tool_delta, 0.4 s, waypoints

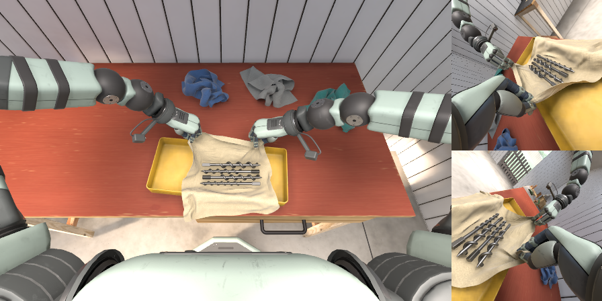R 90 551 314, -21 97 9, -97 -22 7, 0, tips 11 37 102, 18 40 105, 3 41 106, -11 38 102. L -103 552 332, 1 100 8, -100 0 9, 0, tips 11 -34 104, 18 -40 105, 3 -42 106, -11 -38 102. Base. Head 0 62. Camera 1514, 0 88 47, 100 0 0

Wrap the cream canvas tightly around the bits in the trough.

R487499509500500500500t507531480i496476485m501486491r500500500 L489501507500500500501t508461474i495525485m502514492r500500500 B500501500 E501499
